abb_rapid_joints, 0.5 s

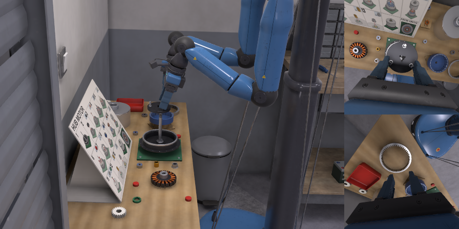R joints 18 -8 113 12 -102 -75, 391 -266 122, 10 18 -98, -87 50 0, 40. L joints -24 -6 125 -7 -102 -159, 421 97 205, 31 0 -95, 1 -100 0, 65. Torso joints 797. Base. Camera 434 1633 838, -3 -91 -41, -100 2 3
T_ROB_R: MoveAbsJ [17.5,-8.1,112.7,11.9,-101.9,-74.7], vmax, fine, tool0;
T_ROB_R: g_MoveTo 40.2;
T_ROB_L: MoveAbsJ [-23.6,-5.7,124.6,-7.1,-102.2,-158.6], vmax, fine, tool0;
T_ROB_L: g_MoveTo 64.6;
Set_torso [796.7];
Set_base [0.0,0.0,0.0];

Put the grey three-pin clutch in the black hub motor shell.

T_ROB_R: MoveAbsJ [17.5,-8.2,112.9,11.9,-101.8,-74.6], vmax, fine, tool0;
T_ROB_L: MoveAbsJ [-23.6,-7.4,124.9,-7.2,-100.8,-158.4], vmax, fine, tool0;
T_ROB_L: g_MoveTo 54.7;
